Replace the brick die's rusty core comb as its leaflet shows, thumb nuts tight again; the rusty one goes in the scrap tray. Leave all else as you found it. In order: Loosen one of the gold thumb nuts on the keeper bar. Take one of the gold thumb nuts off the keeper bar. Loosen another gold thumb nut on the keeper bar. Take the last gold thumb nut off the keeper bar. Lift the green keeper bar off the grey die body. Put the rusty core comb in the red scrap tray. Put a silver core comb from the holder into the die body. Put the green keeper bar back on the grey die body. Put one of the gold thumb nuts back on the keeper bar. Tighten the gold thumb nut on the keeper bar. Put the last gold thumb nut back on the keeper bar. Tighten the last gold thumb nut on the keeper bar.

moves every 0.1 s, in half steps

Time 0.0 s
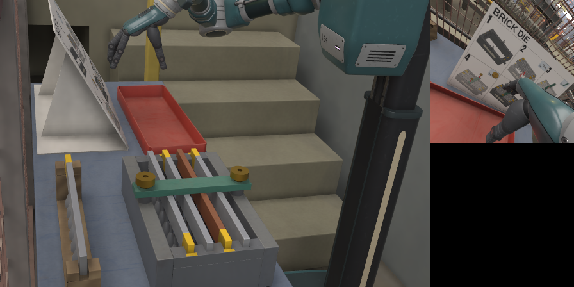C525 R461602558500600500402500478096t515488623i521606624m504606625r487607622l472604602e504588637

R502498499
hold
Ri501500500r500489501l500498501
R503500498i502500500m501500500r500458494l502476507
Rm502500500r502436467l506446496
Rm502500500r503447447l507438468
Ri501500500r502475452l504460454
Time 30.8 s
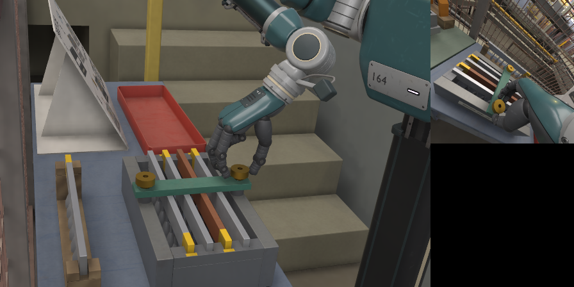C525 R519608450501600500404501471035t517522624i524572625m506572626r490543556l478542551e492526510

R506498498500622500500r500498504l500498504
R506500498500622500500t499500500r500498507l501499506
R504500499502620499500
R504500499502620499500r500499505l501500504
R504500499500620500500r500500502l500500502
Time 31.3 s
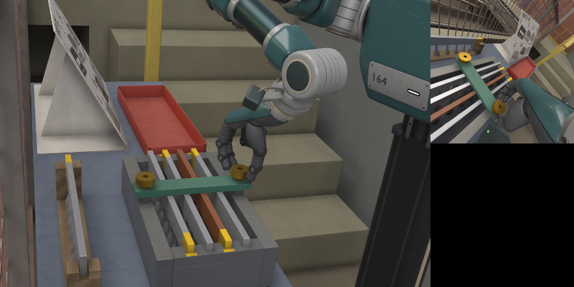C525 R519608450500600500432500574035t516522625i524572625m506572626r490540564l479540558e496533495

R503500498500620500500
R503498498499620498500
R503500498499620498500e482518533
R502500499499620498500
R500500497499620498500
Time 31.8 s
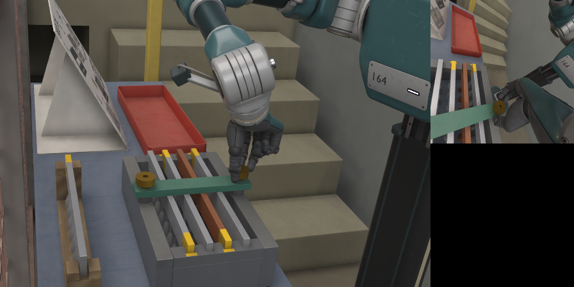C525 R519608450499600500547500588035t515522625i524572625m506572626r490540566l478539559e492539500

R499498498499620498500
R499498498500620500500e478502585
R500500500498620501500
R500498500497620500500
R500498500497620500500e496484607
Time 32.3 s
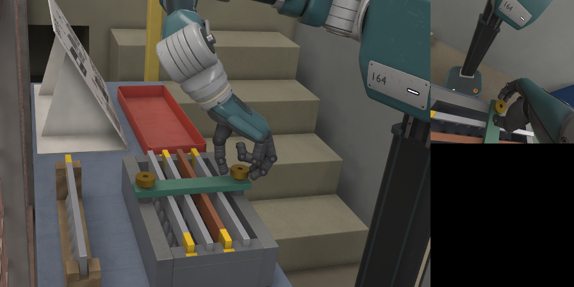C525 R519608450499600501600501497035t515522625i524572625m506572626r490540566l478539559e487540524

R500498500497616500500
R503498500496608501500
R504500502497598502500
R506498501497568500500
R507496500497528500500i500500501
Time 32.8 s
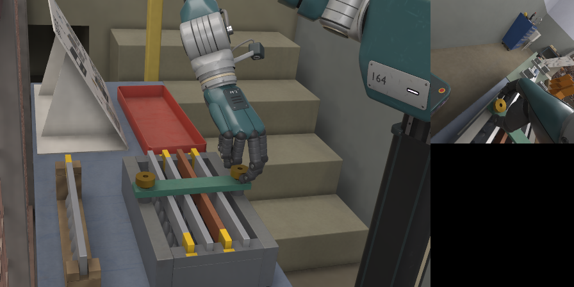C525 R519608450500600501559500419035t515522625i524572625m506572626r490540566l478539559e490530542

hold
R503500500498500501500
hold
Rt500502500i500497500m500498500
Rt500505500i500493500m500494500
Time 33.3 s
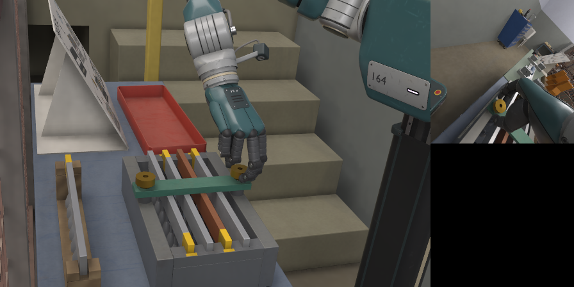C525 R519608450500600500557500418035t515522625i524572626m506572626r490540566l478539559e490529543

Rt500505500
Rt500505500i500498500m500494500
R503500500501498502500t500505500i500499499m500500499
Rt500506498i499493498m500496498
Rt501513496i499489497m500492497r500501498l501500498
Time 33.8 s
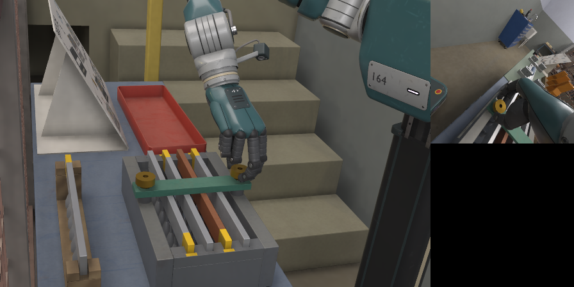C525 R519608450499600500557500418027t515527625i524569626m506568626r490540566l478539559e490529543

R503500500500494500500t501520493i498485496m500488495r500500497
R504500502500488500500m500488496l501500497
R502500503500460500500t502520494r500500497
R502500503501422502500m500490496r500500497l500500498
R502500503503398500500m500489496l500500498
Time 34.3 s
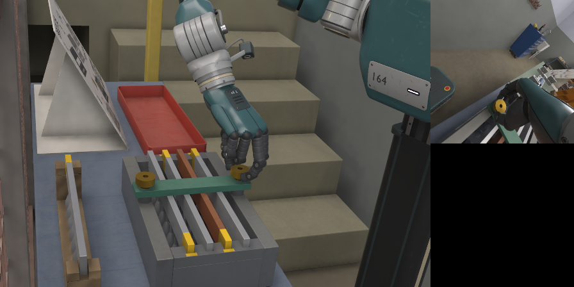C525 R519608450499600500579501439024t515528624i524567626m506567625r490540562l479540556e488535539

R502500503503386500500r500500497l500500498e491530413
R504500505502380499500
R504500505503376500500r500501497l500501498
R501500504501376502500
R501500504501378502500e521494400
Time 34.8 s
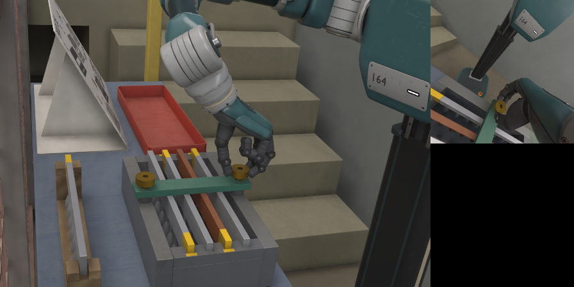C525 R519608450500600499591501542024t514527624i524566625m506566625r490541558l479540553e488541514

R501500504502378503500t505521494r499501499l500501498
R501500502502378503500e528484420
R500500500502378503500e539448427
R498500501502378503500i499489497m500492497r500501499e541436440
R498500501502378503500
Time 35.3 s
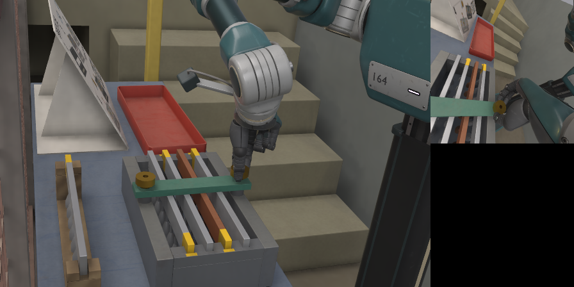C525 R519608450500600499513501599024t515526624i524565625m506565625r490542557l478541551e496531495

R498500501501380502500
R500500500501380502500e510474497
R500500500500380503500
R499500498500380503500
R500500497500380503500e488474548
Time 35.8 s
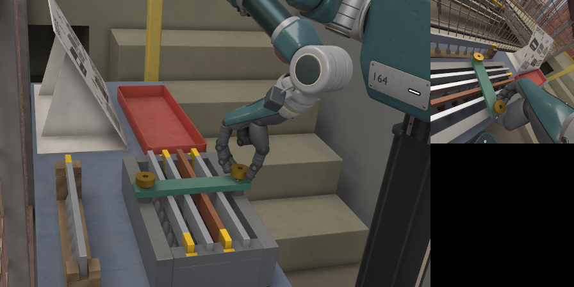C525 R519608450500600500411500545024t516526624i524565625m506565625r490542556l478541551e498524497

R502500499500380503500e479484570
R502500499501380502500
R502500499501380502500t501523493r500501499
R504500499498380501500
R503500500498382501500e486506634
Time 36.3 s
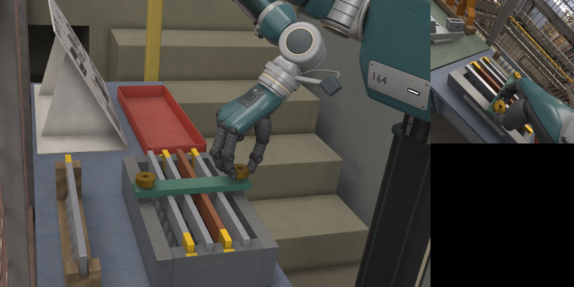C525 R519608450500600501420500440024t517526624i525565625m506565625r490543556l478541551e492522522

R501500502500388500500
R501500502500402500500
R500498500497442500500
R502498499497480500500
hold
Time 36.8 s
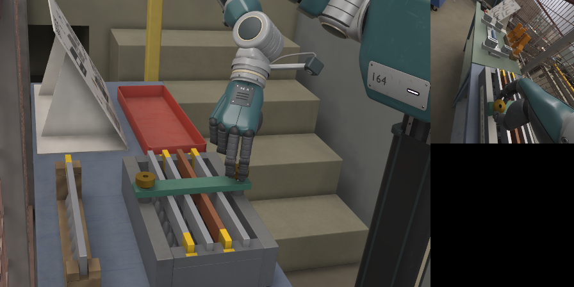C525 R519608450499600500476500403024t517527624i525567626m506565625r490543556l478541551e492522540

hold
Rt499515496i498491498m500494498
R503500500500504500500t500504499i499497499m500498499
R501500502500512500500t500499500i500501500m500501500e492522506
R501500502500524500500t500499500i500501500m500501500
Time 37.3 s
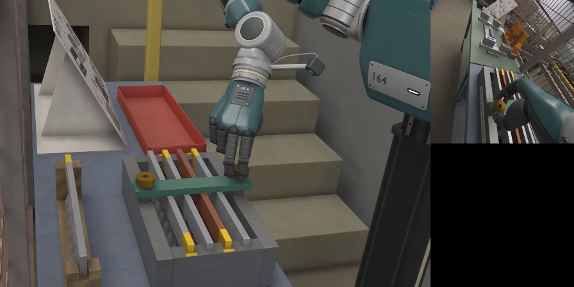C525 R519608450500600500470500405027t517526624i525568626m506567625r490543556l478541551e491523540

R501500502500556500500t500498500i500502500m500502500
R503502500500588500500t500498500i500502500m500502500
R504500499500606500500t500495500i500505500m500505500r500499502l500499501e498502392
R506500498500612500500t499496500i499504499r500498504l500499503
R507500500500612500500t498498500i499502499l501498506e519494377
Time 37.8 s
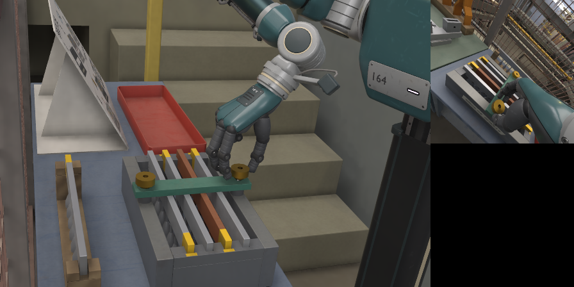C525 R519608450500600499408500460036t517521624i525573626m506572625r490541558l478540552e490526520

R506500501500612500500r500499506e527490388
R506498501502614499500i500499500r500499505
R507500500502614499500i500499500r500500504l500500502e528500420
R507500500502612499500r500500502l500500502e536480431
R504500499503612500500r500500502
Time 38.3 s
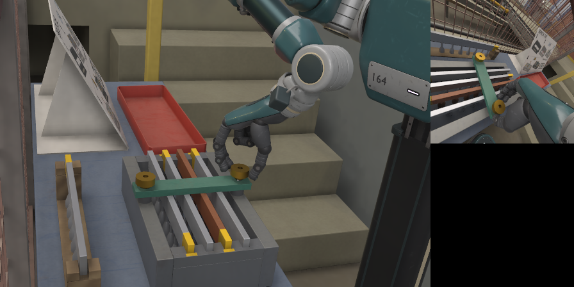C525 R519608450499600499419500559036t516521624i524572625m506572625r490541564l479539558e498524496

R503498498502614499500r500500502l500500502e509512471
R503500498500614497500
R503500498500612500500r500500501
R503500498500612500500
R502498499499612498500e482516526
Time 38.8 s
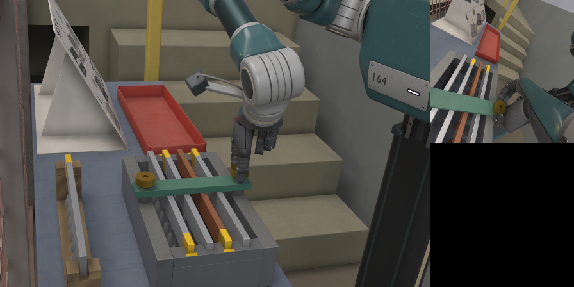C525 R519608450499600500511500599036t516521624i524572625m506572625r490540566l478539559e497529494

R502500499499610498500
R502500499499610498500
R502498499499612498500
R499498498499612498500
R500500500500612500500
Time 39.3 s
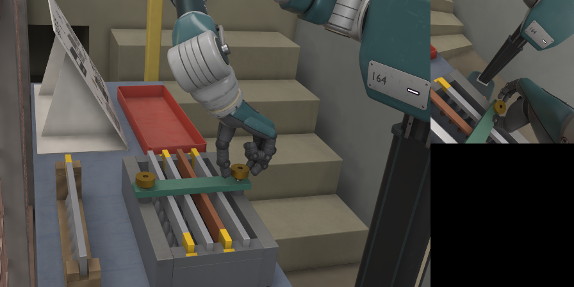C525 R519608450500600500586500550036t516521624i524572625m506572625r490540566l478539559e491532508

R500500500498612501500
R502498499497612500500
R503498500497612500500
R502498503497606500500
R504498502497570500500
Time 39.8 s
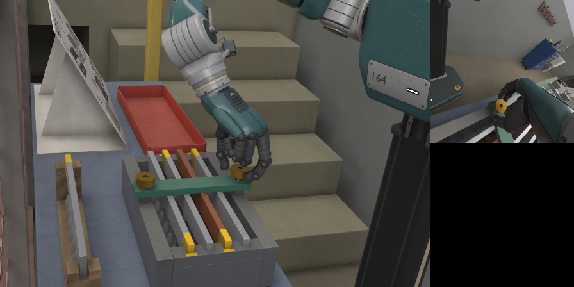C525 R519608450500600501584500446036t516521624i524572625m506572625r490540566l478539559e489528532

hold
R503500498498504501500
hold
hold
Rt499502500i500498500m500498500
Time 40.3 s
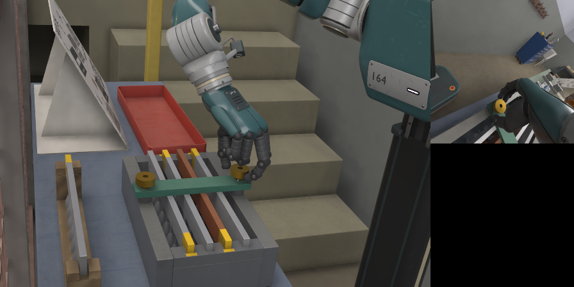C525 R519608450500600500581500442036t516521624i524572625m506572625r490540566l478539559e490527535

Rt499505500i500496500m500495500
Ri500496500
R503500500500498500500t500505500i500496500m500495500
Rt500505500i500496500m500500499
R503500500501498502500t501500500i500498500
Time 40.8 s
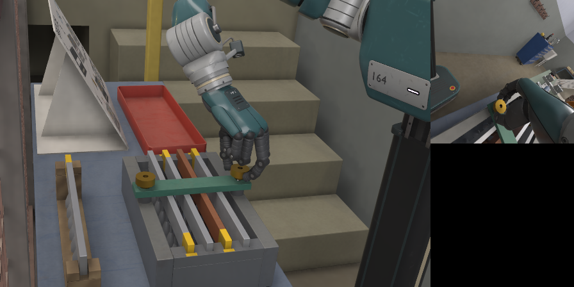C525 R519608450500600500582500442027t515527625i524568625m506569625r490540566l478539559e490527535

R503500500501492502500t501507498i499497499m500495498r500500499l501500499
R504498502500480500500t501513496i498494498m500491498r500500497l501500497
R502500503500448500500t501515496i499493498
R502500503501412502500r500500497
R504498502501394502500t502515496i499492498m500490497r500500497l501500498
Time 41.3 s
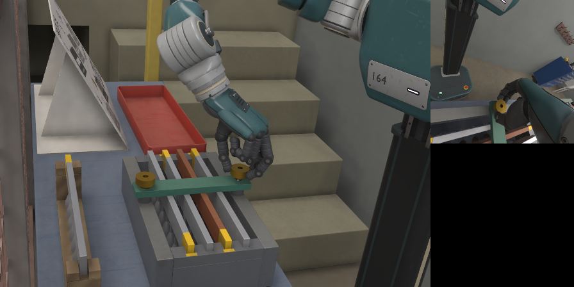C525 R519608450499600500599501487024t514528624i524567625m506568625r490540563l479539557e488531528

R504500502501392502500t503517495i499491498m500489496l501501498e506514406
R504500502501392502500t503520494m500488496r500500497l500501498
R502500503503390500500r500500497l500500498
R502500503503390500500l500500498
R502500503501392502500t503521493m499490496r500501497l500500498e524494428
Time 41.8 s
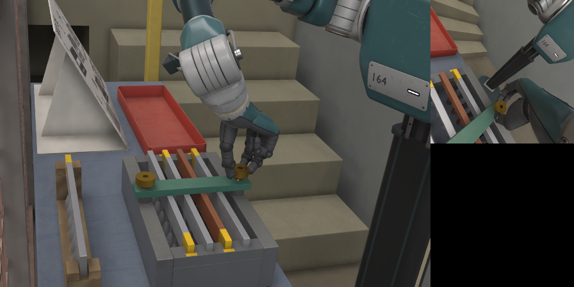C525 R519608450501600499564500577024t514527624i524566625m506567625r490540559l479540553e492533505

R502500503502392503500
R501500502501392504500
R501500502500392503500m500492497r499501499l500501499e524478462
R501500502501392502500e529456469
R501500502502392503500
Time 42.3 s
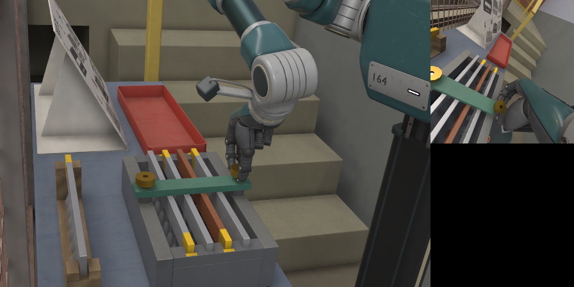C525 R519608449500600500470500595024t515527624i524565625m505566625r490542557l478541552e498527493

R501500502500392503500r500501499l500501499e513466498
R501500502498390501500
R501500502500390503500
R501500502500392503500
R501500502500394500500
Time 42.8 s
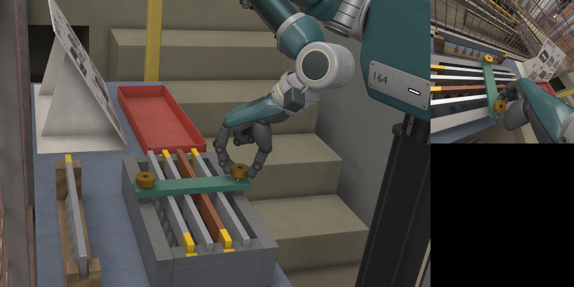C525 R519608449500600500403500526024t516527624i524566625m506566625r490542556l478542551e499520497

R501498502500408500500t500521494r500501500
R501498502498426501500
R501496502498438501500
R501494502498442501500
R501494502498446501500
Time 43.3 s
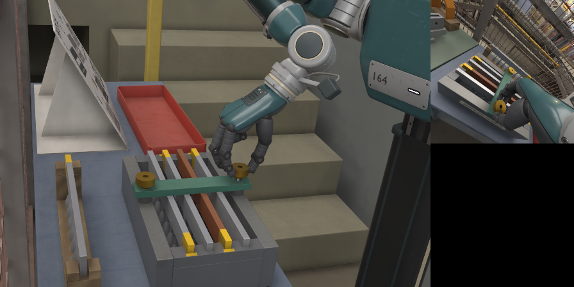C525 R519607450499600501407499462024t515527624i524566625m506566625r490543556l478542551e495518511

R503494500500454500500
R502494499499472498500
hold
hold
R502484499
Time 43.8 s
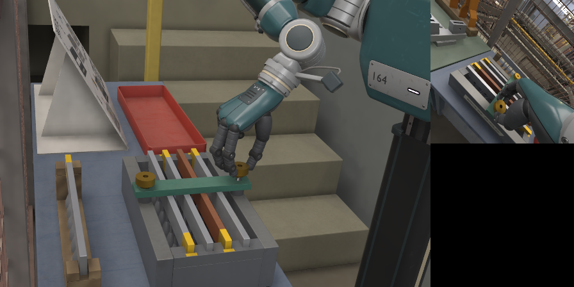C525 R519607450500600501415500447024t515528624i524566625m506566625r490543556l478542551e494518518

R501472502498506501500
R497470517497536500500
R496480532499570498500t500514496i498495498m501494498
R492492543499596498500i498494498m501493498e512492459
R488500548499610498500t501517495i498493498m500492498e511502457
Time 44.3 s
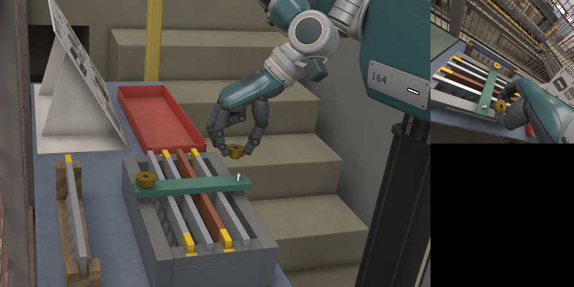C525 R516602457500600499400500499024t513528624i524567625m506568625r490543556l478542551e496515515

R486502552500616500500t502519494i499491498m500490497e503508470
R486502552502616499500t502520494e498512484
R486502552502616499500m500489496e491516501
R488508551500612500500e486520515
R489532543500592500500e483530515
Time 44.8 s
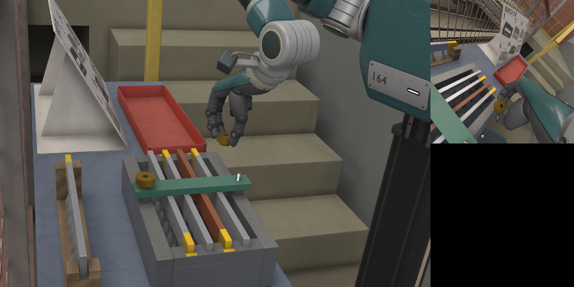C525 R512603471499600500448500585024t513529624i524567625m506568625r490543556l478542551e495518512

R492554530500568500500
R497556517502538499500
R501544504
R504530499
R504516499t503519494i498491497
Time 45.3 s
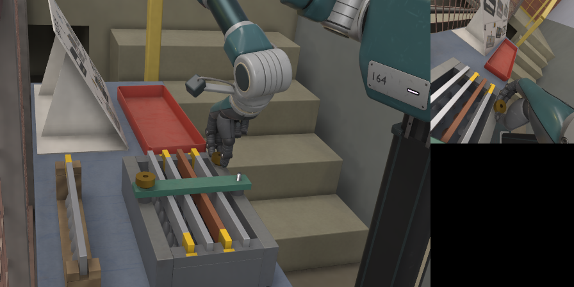C525 R511615474500600501469499595024t513529624i524567625m506568625r490543556l478542551e492526512

R503506500
hold
hold
Rt501510498i499495499m500495499
Rt500501500i500500501m500500501
Rt500499500i500501500m500501500
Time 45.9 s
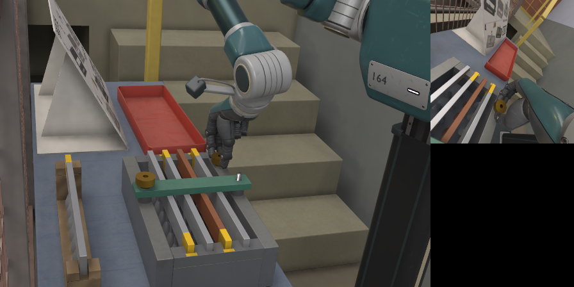C525 R511615474500600500469499595026t514527624i524567625m506568626r490543556l478542551e492527512

R502498499t500499500i500502500m500502500
R503486500t500498499i500502499m500502499
R502466499498502501500t500498500i500503500m500503500
R498438494498516501500t501490500i500509500m500508500r500498503l500499503
R491420484500536500500r500499503
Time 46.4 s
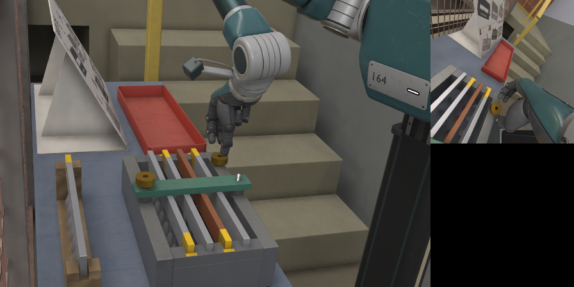C525 R510606473499600500477500597038t514521624i524574625m506574625r490542557l478541552e492523514

R480442470500570500500r500498507l501498506e506482505
R469474458499598498500r500500504l500499504e501502494
R462494451499612498500r500499503l500500503
R461498454499614498500r500500502l500500502
R463498456499614498500
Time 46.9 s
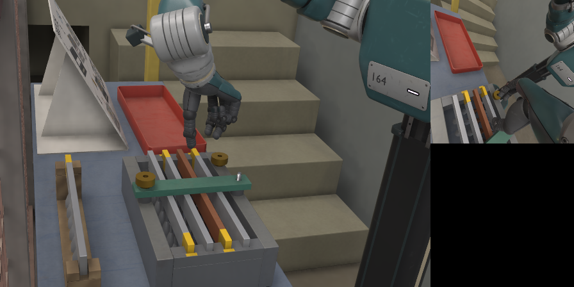C525 R502601463500600500556500583047t514516624i524578625m506578625r490541563l478540557e492524515

R464498454500614500500r500500502
R463498453500614500500r500500502l501500501e492514523
R463498453497614500500e494506532
R463498456497614500500r500499501e492506540
R463500456498614501500r500499501l500499501e491514551
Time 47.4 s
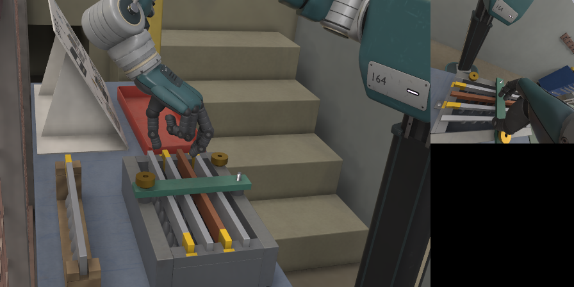C525 R490600449500600501598500481047t514516624i524578625m506578625r490541566l479540559e490527521

R463498453498614501500e493510552
R464498454498612501500e498502551
R469500461498598501500e501496539
R476504468496580501500e503492528
R486512478496554501500e501500514
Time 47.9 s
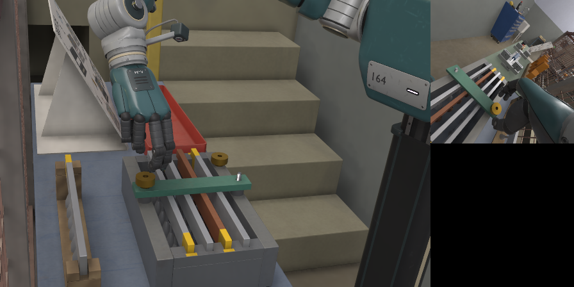C525 R481601439500600500547500412047t514516624i524578625m506578625r490540566l479539560e490527532

R496516488498530501500e498508507
R501512494
hold
hold
hold
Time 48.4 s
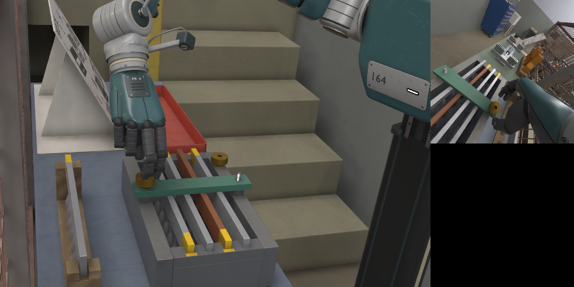C525 R481603437500600500540500408047t514516624i524578625m506578625r490540566l479539560e489527533

hold
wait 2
R504512499t501505500i499496500m500495500
R506526498
R506530498i500496500m500495500
R503524498t500504500i500496500m500495500
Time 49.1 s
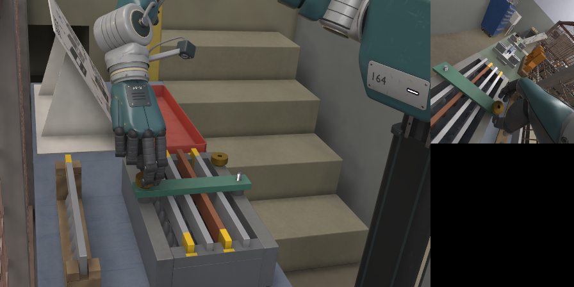C525 R481607437500600500540500408039t515520624i523574625m506573625r490540566l479539560e489529532

R504512499t500504500i500496500m500495500
Rt500504500i500496500m500495500
Rt500504500i500496500m500495500
Rt500504500i500496500m500495500
Rt500504500i500496500m500499500
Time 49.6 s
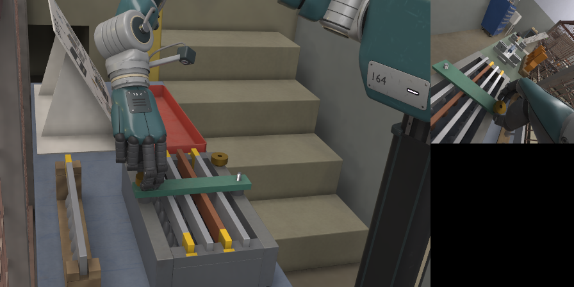C525 R481609437500600500540500408029t515524624i524569625m506568626r490540566l479539560e489530531

R502500499500498500500t500499500i500496500m500500499
R503500500500492500500t500505499i500499500m500496499
R504500502501480502500t501513497i499496499m500492497r500501498l500501498
R504500502501442502500t501517496i499494498m500491497r500500497l501500497
R502500503501402502500t501515496l501501497
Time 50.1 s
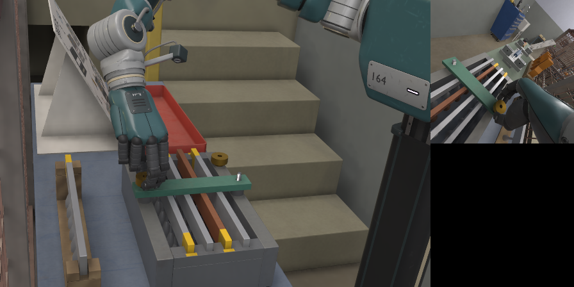C525 R481609437499600500558501419025t516527624i524567625m506567626r490541564l479539558e488534529

R502500503500384500500t500515496i499493498m499490497r500500497l501501497
R504500502500380500500t500516495i499492498m499488496r500500497
R504500502501378502500t500518495i499490498m500487496l500500498
R504500502502378503500t501520493i499490497m500487495r500500497l500500498
R502500503504380502500t501520494l500500498e542506388
